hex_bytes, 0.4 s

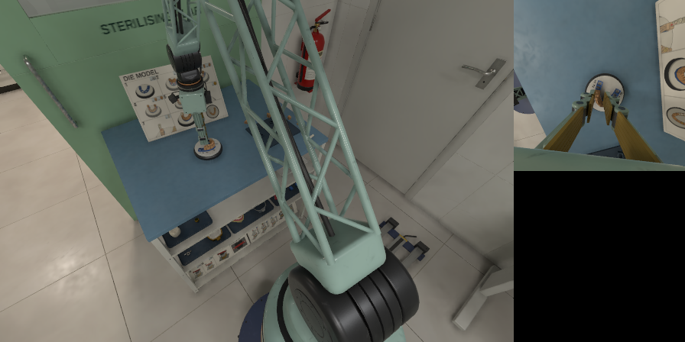R -228 662 745, 0 100 0, -17 0 98, 23. Base. Camera 761, 0 77 64, 100 0 0

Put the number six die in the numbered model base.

4CAA577D08E5761B2EC04800800800
